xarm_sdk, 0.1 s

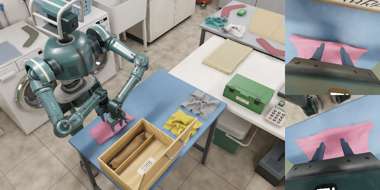R 271 -4 847, 6 0 -100, 11 99 0, 50. L 377 -20 847, -7 0 -100, -10 -100 1, 51. Base. Camera 1142 -591 2084, -48 51 -72, 75 66 -4
right.set_servo_cartesian([271.4, -4.5, 846.7, 179.9, 3.6, 173.8])
right.set_gripper_position(388)
left.set_servo_cartesian([376.8, -20.5, 847.0, 179.7, 4.1, -5.7])
left.set_gripper_position(391)
base.move(0.0, 0.0, 0.0)

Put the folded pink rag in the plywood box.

right.set_servo_cartesian([270.9, -5.4, 843.7, 179.9, 3.6, 173.9])
left.set_servo_cartesian([376.0, -20.0, 845.0, 179.7, 4.1, -5.6])
base.move(0.0, -0.1, 0.0)
